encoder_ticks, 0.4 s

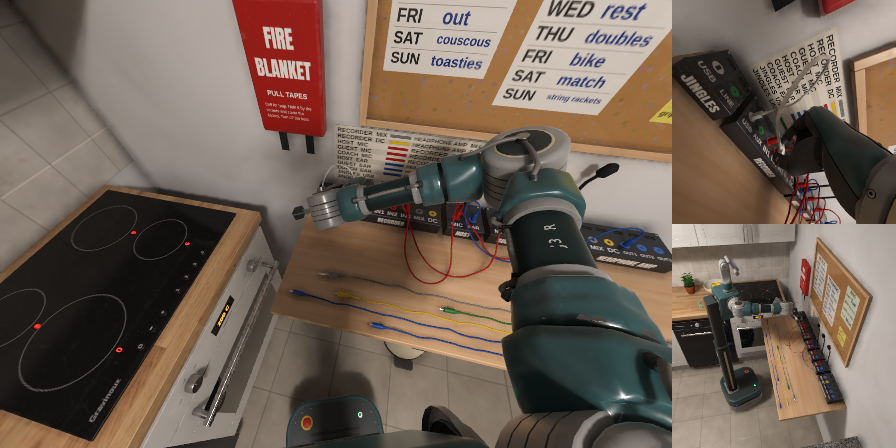R joints 89 28 -116 103 31 -99 92, 585 -150 1029, 13 -55 -83, 93 -21 28, 4, tips 16 33 125, 16 60 125, 7 44 65, -10 42 58, -21 41 53. Torso joints 822. Base. Head -7 52. Camera 130 -12 1537, 61 -7 -79, -12 -99 0
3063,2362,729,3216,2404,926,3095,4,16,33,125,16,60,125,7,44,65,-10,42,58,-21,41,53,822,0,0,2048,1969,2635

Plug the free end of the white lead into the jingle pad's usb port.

3055,2424,811,3255,2434,1013,3186,0,15,39,123,16,55,124,7,44,65,-10,41,58,-22,41,52,822,0,0,2048,1970,2635
